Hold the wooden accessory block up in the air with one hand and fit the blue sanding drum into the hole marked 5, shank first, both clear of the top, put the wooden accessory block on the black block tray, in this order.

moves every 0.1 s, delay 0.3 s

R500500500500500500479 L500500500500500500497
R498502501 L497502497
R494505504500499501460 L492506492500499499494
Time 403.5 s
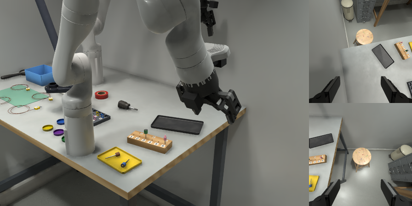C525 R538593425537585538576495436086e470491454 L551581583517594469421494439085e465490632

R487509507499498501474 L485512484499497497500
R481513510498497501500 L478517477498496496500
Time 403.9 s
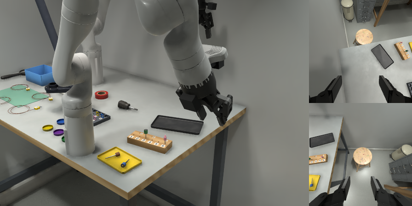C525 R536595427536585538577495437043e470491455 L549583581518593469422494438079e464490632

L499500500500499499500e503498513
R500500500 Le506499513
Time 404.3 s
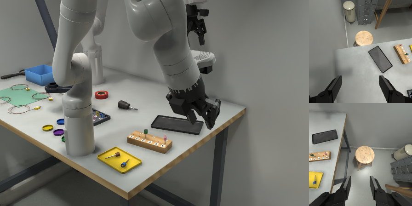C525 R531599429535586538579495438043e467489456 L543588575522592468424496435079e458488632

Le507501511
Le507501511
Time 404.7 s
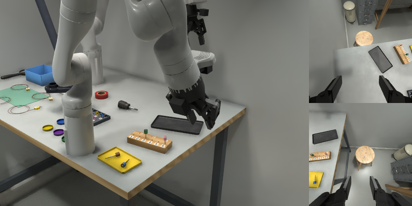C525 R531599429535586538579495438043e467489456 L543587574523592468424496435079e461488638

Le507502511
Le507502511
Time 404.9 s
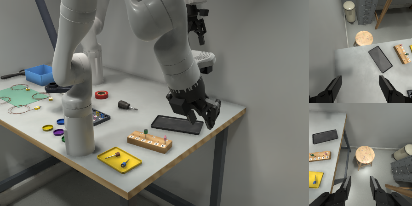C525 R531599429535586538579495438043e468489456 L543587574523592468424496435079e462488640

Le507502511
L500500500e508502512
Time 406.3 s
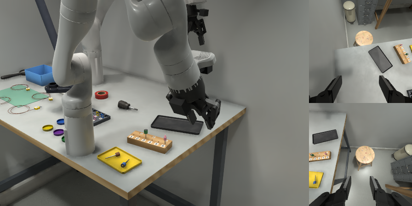C525 R531599429535586538579495438043e468489456 L543588575523592468424496435079e475493658

L503503505501499500500
hold
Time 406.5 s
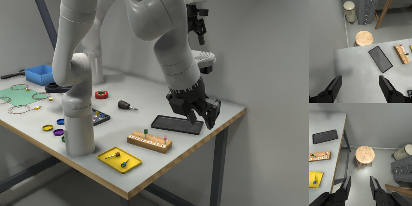C525 R531599429535586538579495438043e468489456 L542586573523592468423497436079e478494660

hold
hold
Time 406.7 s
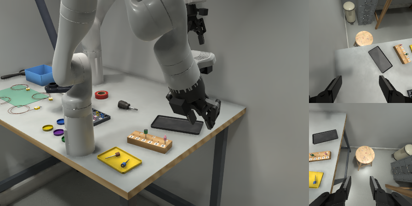C525 R531599429535586538579495438043e468489456 L542587574523592468424497436079e477494660

hold
R496503502500499500478 L496504497500499500497
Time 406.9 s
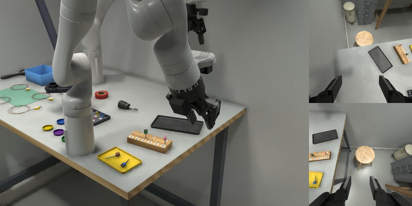C525 R531599429535586538579495438043e468489456 L542587574523592468424497435079e477494660

R492506504 L491508491500498499500
R485511507501498500500 L482513482499498498500
R480514510501497500500 L476518476499497497500
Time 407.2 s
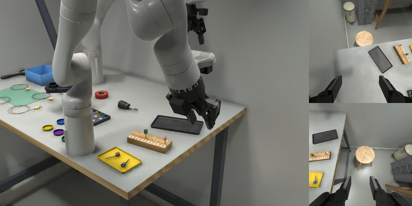C525 R531599429535586538579495438043e468489456 L542587574523592468424497435079e477494660

R477517511501497501500 L472522473499496497500
R477517512500496501500 L472520473498495496500
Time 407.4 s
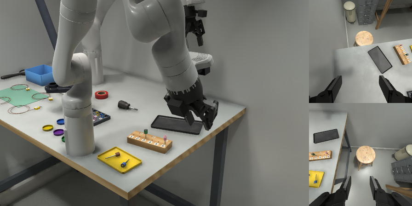C525 R529600430534586538579495439042e467489456 L541589572524592468425497434078e477494659

R477517511500496500500 L473519475498495496500
R479515510501497500500 L475518476498496497500
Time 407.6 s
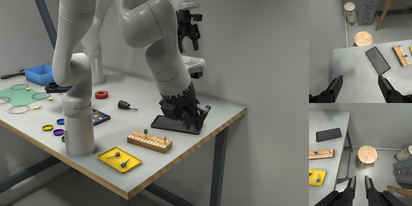C525 R525603433533585540581496441021e466489456 L535593567526591468426498433076e475493655

R481514509501497501500 L476517477499496497500
R481514509501497501500 L477517478499496497500
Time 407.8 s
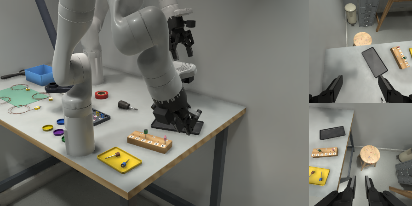C525 R520607435532586541582497443021e465489456 L529597561530590468429499430076e472491649

R481513509500497501500 L478516478498497497500
R482513509500497501500 L479516480498497497500e480499468
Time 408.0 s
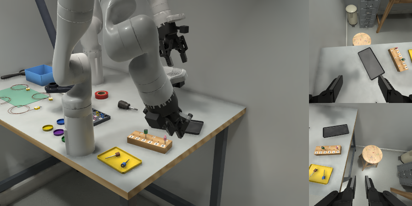C525 R515611438531585542584496445021e464489455 L524602555532589468431499428076e469490643

R483513509501497500500 L479516480499497497500
R484513508501498500500 L480514481499497497500
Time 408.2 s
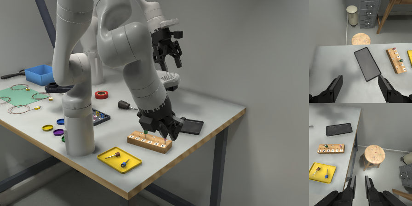C525 R511614440530585544585497447021e464489454 L519606550535588468433500426076e466490636

R487509506500498501500 L484512485499497497500
R491506504 L489509489
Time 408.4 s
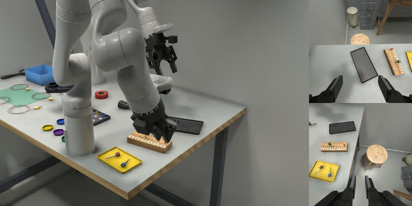C525 R507617442528585544586498449021e463489453 L514609546537587468435500424076e463490629

R495503502 L495504494
R498501501
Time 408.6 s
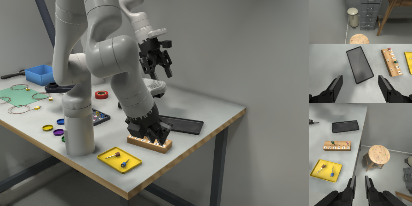C525 R503620444528584546587498451021e463490452 L510612542540586468437500423076e459491622

hold
hold
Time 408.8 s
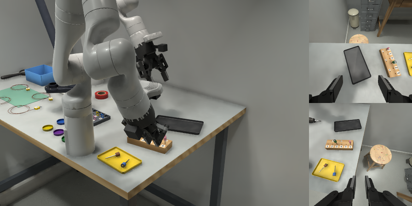C525 R501621445527585546588498452021e462490451 L507615539541585468438501422076e456492618

R497502502501499500500 L495503496499499499500
R493506504 L490507491499498499500
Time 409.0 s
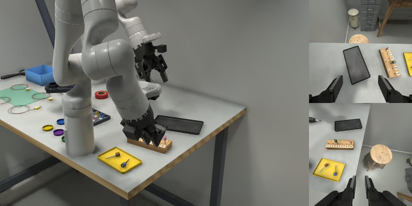C525 R500621445527585546588498452021e462490451 L507615539542585468438501421076e456492617

R487510506501498500500 L484512485499498499500
R484511507500497500500 L483514482499497498500
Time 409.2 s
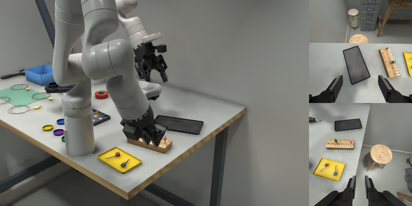C525 R500621445527585546588498452021e462490451 L507615538542585468438501421076e456492618

R482513509500497500500 L478516479499497497500
R481514509501497500500 L477516477498496496500e465512463
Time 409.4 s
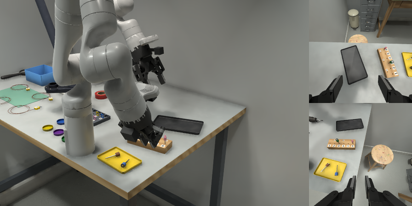C525 R498623446526584547588499453021e462490450 L504617536543584468440500420076e454492615

R480515510501497500500 L476518476498496497500e463515462
R478517511501497500500 L473520473498496497500e465519463
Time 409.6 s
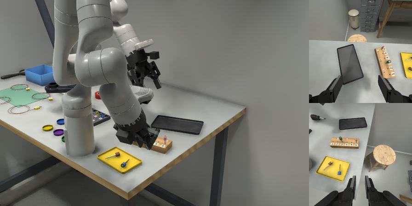C525 R495626448525584548589498455021e462491449 L500620531545583468441501419076e451494609

R476518512501496501500 L472521471497495496500e467522464
R476517511501496501500e486508481 L471522471497496496500e467524466
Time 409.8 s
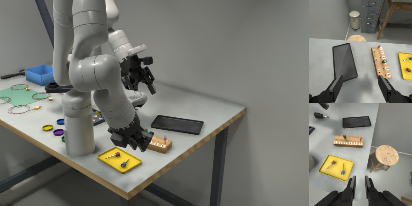C525 R491628449525584549590499457021e461492446 L496623528547582468443501418076e444497601

R478515511501497500500e478508479 L475519474498496496500
R484511508500497500500e483506485 L480515481498497497500
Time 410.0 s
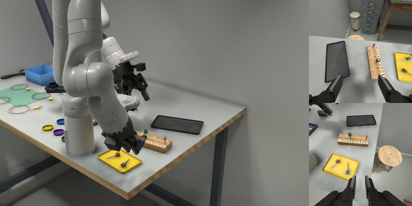C525 R485633453523583550591499459021e461493443 L488629520550580469447500415076e436500593

R490507505e490504491 L487509488
R495503502 L496504494
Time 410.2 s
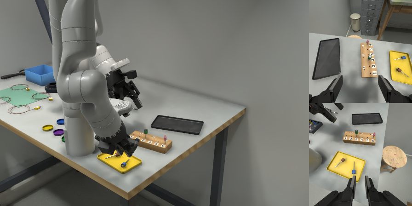C525 R480637455522583552593499462021e458495438 L483633514554578469450500414076e430506585

L498501498500500500500
hold
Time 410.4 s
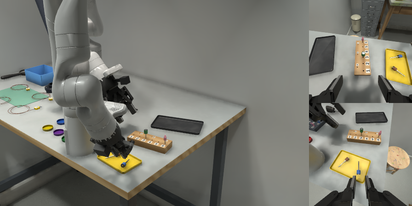C525 R477639457521583552593499464021e454497434 L478636511556577469451500413076e424510581

L500500500
hold
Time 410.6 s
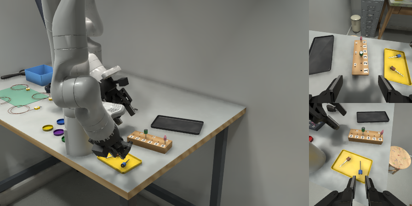C525 R476640457521583552593499464021e453497433 L478637509556577469451500413076e423511579

hold
R500503501 L503503499
R501506503e496505492 L506508497
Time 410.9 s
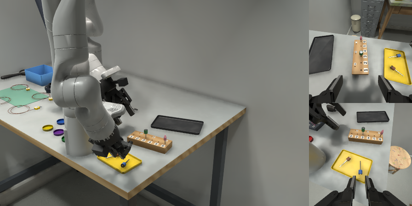C525 R476640457520583552593500464021e453497434 L478637509556577469451500413076e423512579

R502510506e493508487 L511515495
R503512508e492510484 L514519493
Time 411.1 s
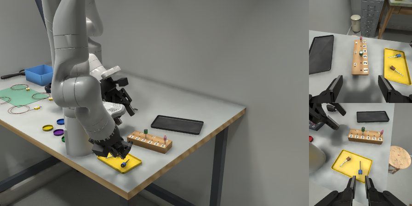C525 R476640457520583552593500464021e453497434 L478637509556577469451500413076e423512579

R503514510e492513481 L516521492
R503514510500500500500e491514481 L516521491
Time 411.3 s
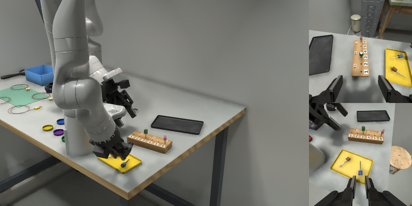C525 R476642458520583552593500464021e452498432 L479639508556577469451500413076e424513578

R503513509e491514481 L514519492
R503511507e491513484 L511514494
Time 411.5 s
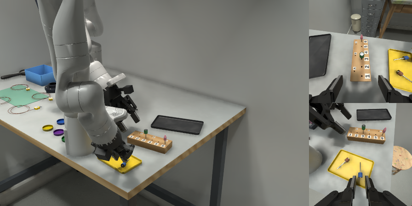C525 R477644459520583552593500464021e451500429 L482643507556577469452500412076e425516575

R502508505e493510488 L506508495
R501505503e495506493 L504504498
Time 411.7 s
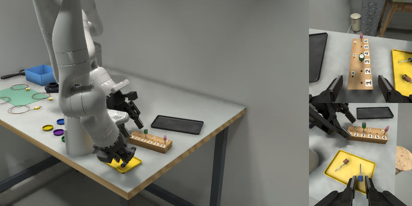C525 R478648462520583553593500464021e449504424 L487649505556577469452500412076e426521571

Re496503497
L500501500
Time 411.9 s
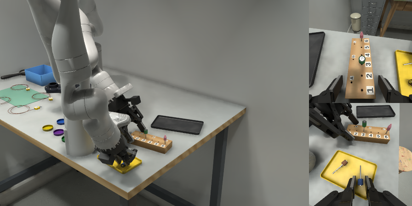C525 R478650464520583553593500464021e447507420 L488652504556577469451500413076e427524569

hold
hold
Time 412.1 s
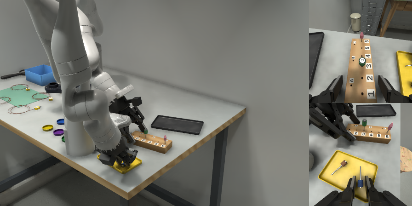C525 R479651464520583553593500464021e446508419 L489652503556577469452500413076e428525568

R500500500500500500479 L499500500500500500460
L500500500500500500460
L500500500500500500460
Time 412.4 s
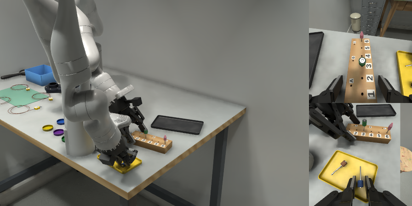C525 R479651464520583552593500464021e445508418 L489652503556577469451500413076e428525568

L500500500500500500460
L500500500500500500490
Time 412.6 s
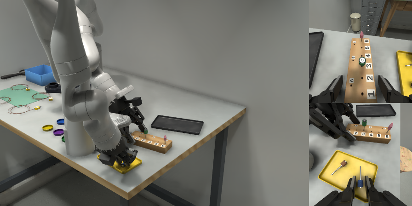C525 R479651464520583552593500464020e445508418 L489652503556577469451500413076e427525568

L500500500500500500490
R500499500 L500499500500500500490
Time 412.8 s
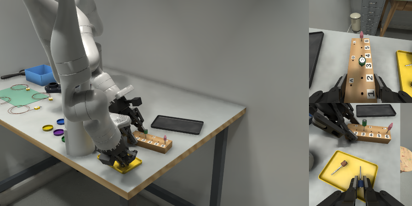C525 R479651464520583552593500464012e445508418 L489652503556577469451500413055e427525568

R500493500e495494506 L500495500
R501486500e491487514 L500490500
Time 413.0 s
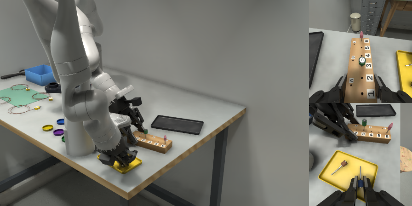C525 R479651464520583552593500464012e445508418 L489652503556577469451500413055e427525568

R504475502499500500500e495476529 L501482501
R508467506497500501500e501466545 L502477503
